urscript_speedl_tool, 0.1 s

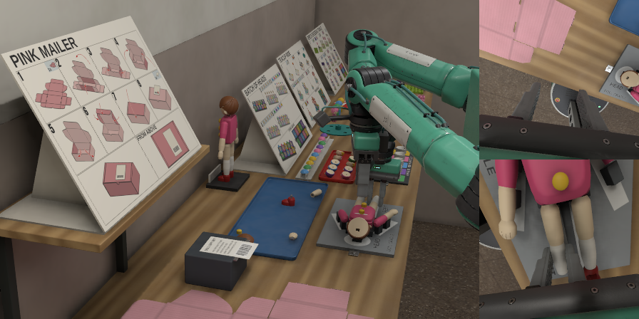R 378 727 1673, 0 100 2, -94 -1 34, 19. L 256 517 1272, 1 100 0, 11 0 99, 54. Base. Camera 773, 0 34 94, 100 -1 0

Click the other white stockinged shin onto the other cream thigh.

speedl(in_tool([-0.001, 0.000, 0.000, -0.02, 0.07, -0.03]), a=5) # right
rq_move(176) # right
speedl(in_tool([0.000, 0.000, 0.000, 0.00, 0.00, 0.00]), a=5) # left
rq_move(131) # left
set_base([0.000, 0.000, 0.00])
